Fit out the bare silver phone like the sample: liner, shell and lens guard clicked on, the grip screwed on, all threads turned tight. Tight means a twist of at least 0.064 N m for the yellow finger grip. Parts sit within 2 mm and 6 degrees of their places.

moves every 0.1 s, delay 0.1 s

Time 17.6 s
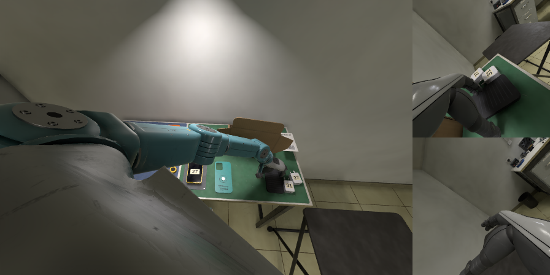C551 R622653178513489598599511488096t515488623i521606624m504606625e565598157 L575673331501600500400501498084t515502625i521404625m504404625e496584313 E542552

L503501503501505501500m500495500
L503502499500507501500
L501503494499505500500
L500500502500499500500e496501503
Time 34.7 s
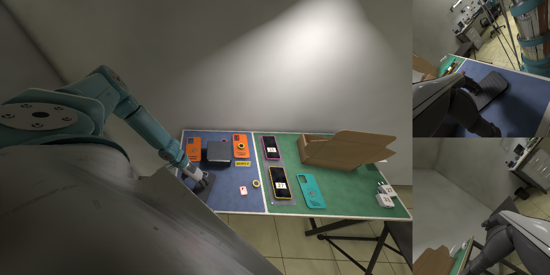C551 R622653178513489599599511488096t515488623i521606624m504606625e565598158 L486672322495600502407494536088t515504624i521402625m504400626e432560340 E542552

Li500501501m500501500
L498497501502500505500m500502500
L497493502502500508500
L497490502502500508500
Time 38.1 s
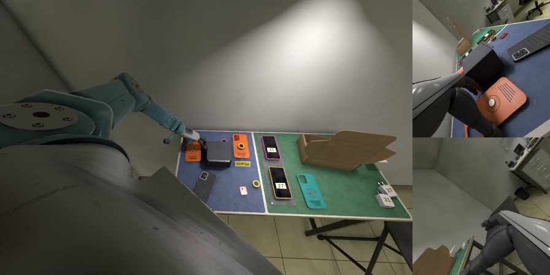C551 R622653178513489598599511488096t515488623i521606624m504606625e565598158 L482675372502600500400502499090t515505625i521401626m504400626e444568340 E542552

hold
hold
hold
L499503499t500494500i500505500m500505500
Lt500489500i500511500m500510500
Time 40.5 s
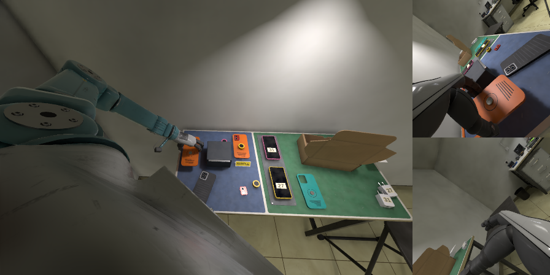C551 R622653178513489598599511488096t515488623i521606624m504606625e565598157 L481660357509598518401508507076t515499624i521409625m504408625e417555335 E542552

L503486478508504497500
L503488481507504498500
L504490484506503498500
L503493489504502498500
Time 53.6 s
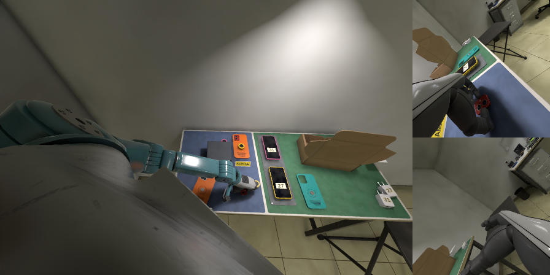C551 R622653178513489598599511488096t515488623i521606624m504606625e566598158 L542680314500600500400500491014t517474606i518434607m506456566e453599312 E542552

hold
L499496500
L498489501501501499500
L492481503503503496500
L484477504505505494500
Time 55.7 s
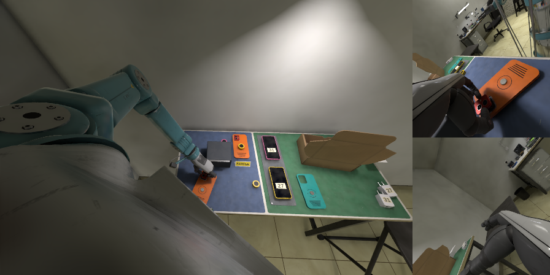C551 R622653178513489599599511488096t515488623i521606624m504606625e566599158 L497674332501600500408501538014t517474607i518434608m506456565e448561343 E542552

hold
L499503500498499502500
L499505500497499503500
L500508500498499502500
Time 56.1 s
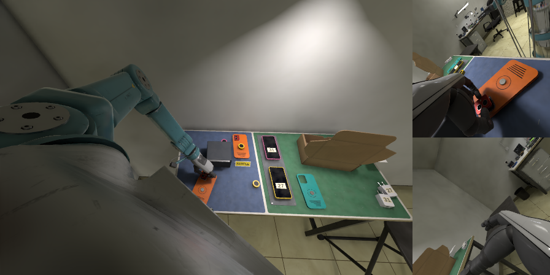C551 R622653178513489599599511488096t515488623i521606624m504606625e566598158 L497675331499600498407500537014t517474607i518434608m506456565e450561344 E542552

L500509499e502509497
Re501501502 L500507499e499507497
Le498503498
hold
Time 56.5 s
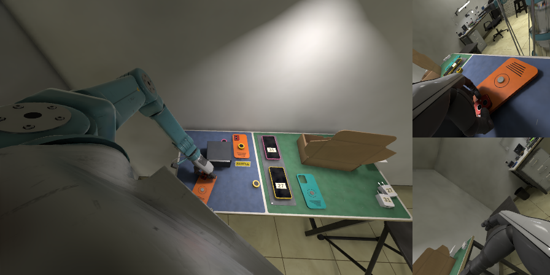C551 R622653178513489598599511488096t515488623i521606624m504606625e566599159 L497677332498600497407499537014t517474607i518434607m506456565e450563343 E542552

hold
hold
L500500500
hold
hold
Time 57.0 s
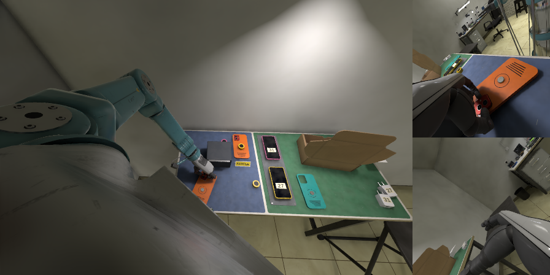C551 R622653178513489598599511488096t515488623i521606624m504606625e566599159 L497677331498600497407499537014t517474607i518434608m506456565e450563343 E542552

hold
Lt500499499i500503499
Lt500499500i500501500
Lt500501500i500499500
Lt500502500i500498500
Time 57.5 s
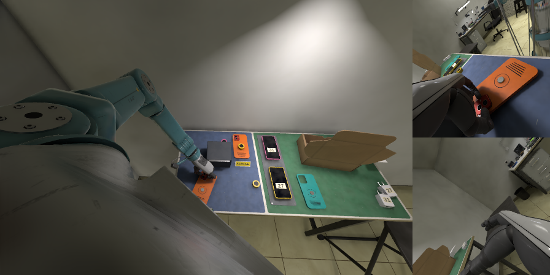C551 R622653178513489598599511488096t515488623i521606624m504606625e566599159 L497677331498600497407499537015t517474607i518433608m506456565e450563343 E542552

Lt500503500i500497500
Lt500503500i500497500
Lt499507500i499491500m500500503
Lt498506500i498490500m500500506
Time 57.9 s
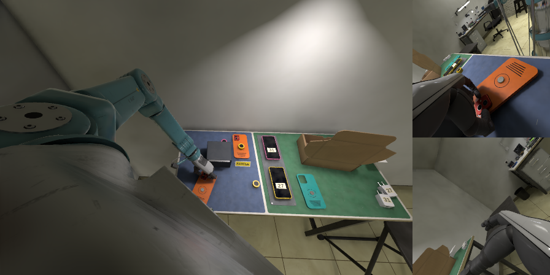C551 R622653178513489598599511488096t515488623i521606624m504606625e566599159 L497677331498600497407499537021t517479607i518429607m506456566e450563343 E542552

Li498491500m500500506
Li498494500m500500505
L499499500m500500503
L497494501500500501500m500500502
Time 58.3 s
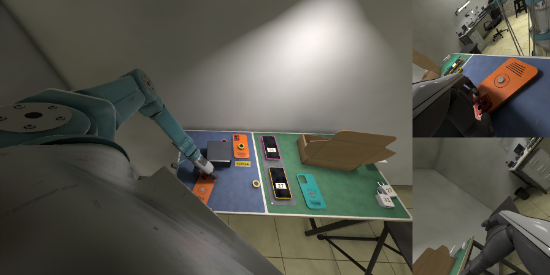C551 R622653178513489598599511488096t515488623i521606624m504606625e566599159 L497677331498600497407499537030t515483607i516420607m506457573e450563343 E542552

L494491502501500503500t501500500i500501501m500500502
L489492504504500505500i500503501
L486496505505500507500i500504500
L486498505505500507500
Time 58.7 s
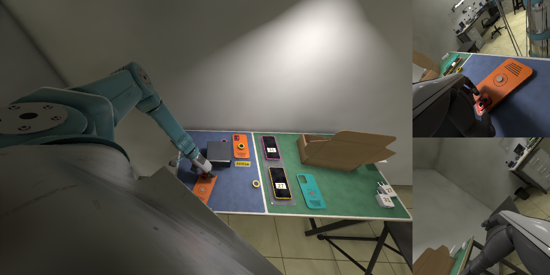C551 R622653178513489598599511488096t515488623i521606624m504606625e566599159 L493674333491600502407491537029t516483607i516422608m506457574e448559344 E542552

L490500504504500505500
L495506502502500503500
L499511500
L500513500
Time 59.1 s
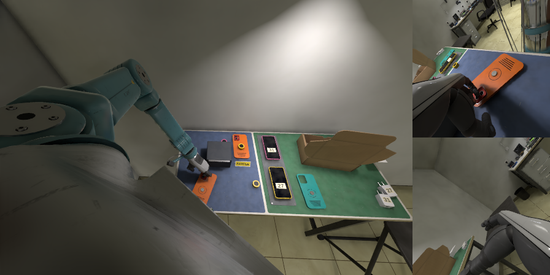C551 R622653178513489598599511488096t515488623i521606624m504606625e566599159 L491676334487599505408486536027t516483607i517426605m506457574e449559345 E542552

L498514500
L497516501i499496504
L496516501
L494515501i498492508
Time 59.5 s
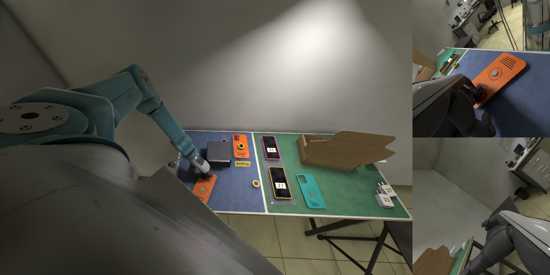C551 R622654179513488598599511488096t515488623i521606624m504606625e566599160 L492678335489599504407489536025t516483607i518430601m506457574e449561344 E542552

L493512501i498490509
L493507501i497488510
L493500501i497486510
L495492501i497486509
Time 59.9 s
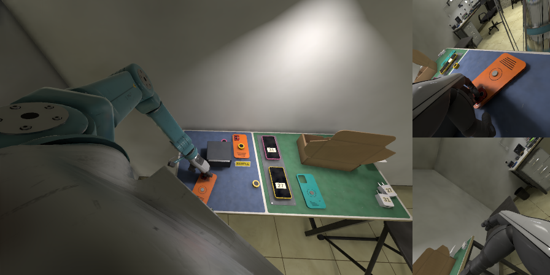C551 R622653178513489598599511488096t515488623i521606624m504606625e566599159 L491676334489599504408488536027t516483607i517426607m506457574e448560344 E542552

L497488500i498487507
L500491500i499491503
Li501502498
Li501508495
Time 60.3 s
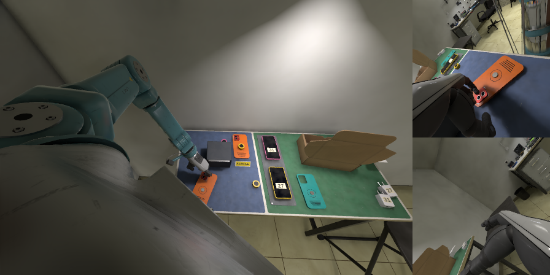C551 R622653178513489598599511488096t515488623i521606624m504606625e566599159 L490673334487599505408486536032t516483607i515415612m506457574e447556345 E542552

Li501508496
Lt500498500i500502498
L504493499501497498500t500497500i501504499
L509486497502494496500
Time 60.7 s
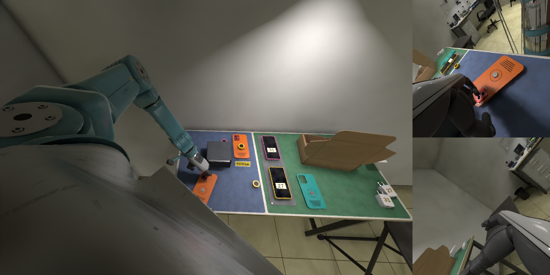C551 R622653178513489599599511488096t515488623i521606624m504606625e566599159 L490672334487599505407486535027t517481607i516422608m506457574e446556345 E542552

L513484495503490493500
L517486495504487490500t500501499i500501499
L517489496505485489500t500498499i500503499m500500498e456526476
Re502501503 L518491498505484489500t500499500i500501500m500500499e465528474
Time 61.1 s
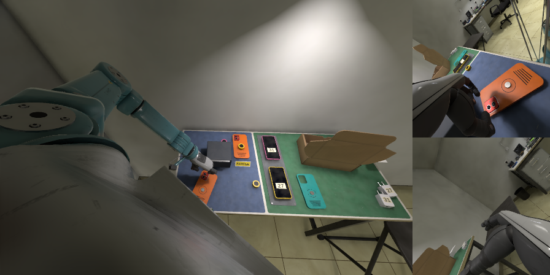C551 R622653178513489598599511488096t515488623i521606624m504606625e566599159 L498666332500599510401498515023t516480606i517427607m506456573e430562339 E542552

L520493497504484489500i500502500e473529473
L521494497503484489500t500501500i500500501m500500501e479530472
Re501501502 L522495496502483489500i500501500
L523496496501483490500t500501500i500499500
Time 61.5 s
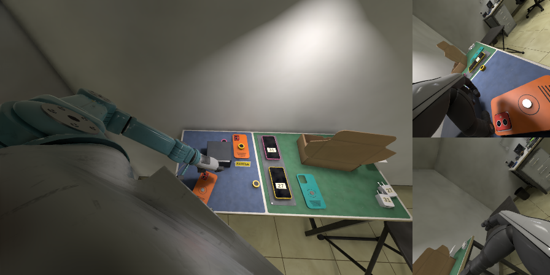C551 R622653178513489599599511488096t515488623i521606624m504606625e566599159 L506663331510599514401511495023t516480606i516427608m506457574e421574328 E542552

L524497496501483490500t500499500
L525497495500483490500t500499500
L524498495499483491500
L525499495498482492500i500501500
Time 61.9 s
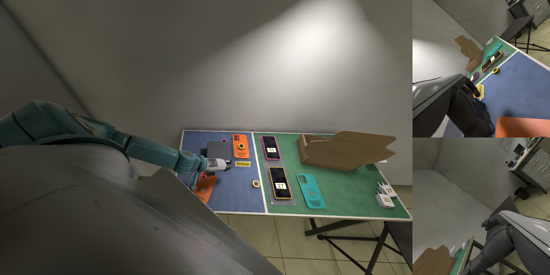C551 R622653178513489598599511488096t515488623i521606624m504606625e566599160 L518662329520596517409525468023t516479606i517426608m506457574e421586317 E542552

L526500495497482494500
L527500494497482495500
L527500494496482495500
L527501495495482496500
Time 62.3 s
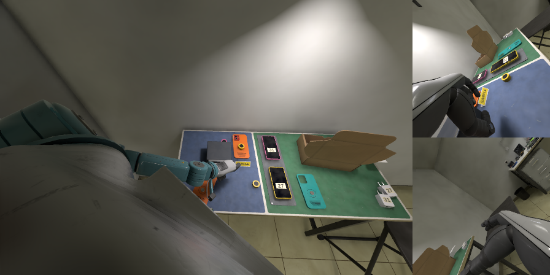C551 R622653178513489598599511488096t515488623i521606624m504606625e566599159 L527662326522596517420528447022t516479606i517427608m506457574e429597307 E542552

L526502496495482498500
L527502496494482499500
L526503495494482500500e536515483
L526504495493483502500e538512484
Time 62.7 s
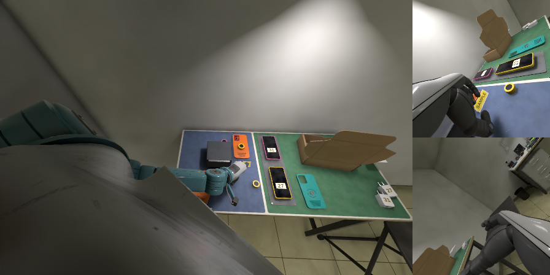C551 R622653178513489598599511488096t515488623i521606624m504606625e566599159 L538663325520597515438524425022t516479606i517427608m506457574e442605298 E542552

L525504496493483503500e540510484
Re501501502 L524505496493483503500e542507483
L522507496494482504500e543504484
L522508497494483505500
